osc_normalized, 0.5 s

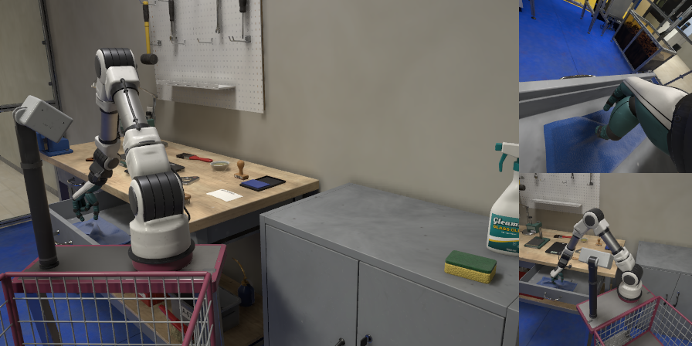R 666 278 103, -1 -10 -99, 7 99 -10, 21, tips 15 22 124, 15 72 126, 6 43 74, -10 40 66. Camera -821 -439 684, 96 6 -28, 6 -100 -3

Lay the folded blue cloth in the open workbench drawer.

[0.375, 0.436, -0.129, 0.062, -0.006, -0.167, 0.55, 0.000, 0.000, 0.000, 0.000, 0.000, 0.000, 0.000, 0.000, 0.000, 0.000, 0.000, 0.000]
